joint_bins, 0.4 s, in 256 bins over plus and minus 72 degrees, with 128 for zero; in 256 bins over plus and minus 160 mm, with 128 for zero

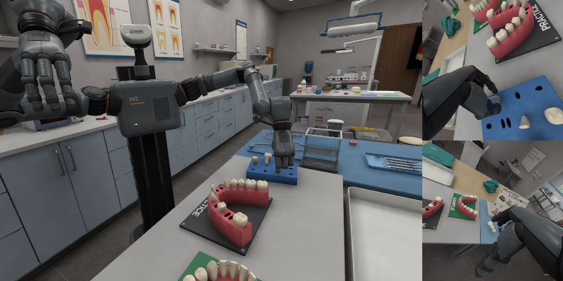R joints 62 74 -18 116 77 -103 47, 547 -260 365, 0 0 -100, 100 0 0, 96, tips 17 -13 122, 29 106 123, 6 107 125, -18 107 121. L joints 91 85 -103 105 98 -43 -1, 593 330 61, -14 18 -98, -81 55 21, 12, tips 17 -27 124, 25 -66 125, 6 -44 75, -13 -40 66. Torso joints 607. Base. Camera 1055 -202 410, -83 45 -33, 49 87 -5

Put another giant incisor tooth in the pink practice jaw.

128 128 128 128 128 128 128 255 128 128 128 128 128 128 128 128 128 128 128 128 128 128 128 128 128 128 128 0 128 124 128 128 133 128 128 128 128 128 128 128 128 128 128 128
